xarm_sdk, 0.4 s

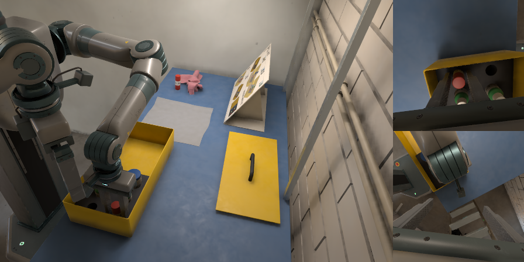R 503 -297 324, 0 0 -100, 84 -54 0, 128. L 525 -196 58, 0 0 -100, -100 -9 0, 40. Base. Camera 861 -576 765, -21 75 -63, 94 32 6
right.set_servo_cartesian([503.1, -297.2, 323.9, 179.9, -0.3, 57.3])
right.set_gripper_position(850)
left.set_servo_cartesian([525.2, -195.8, 58.2, 179.9, 0.2, -85.0])
left.set_gripper_position(265)
base.move(0.0, 0.0, 0.0)

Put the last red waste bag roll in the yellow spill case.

right.set_servo_cartesian([503.1, -297.1, 324.0, 179.9, -0.2, 57.3])
left.set_servo_cartesian([524.9, -195.9, 77.0, 179.9, 0.2, -85.0])
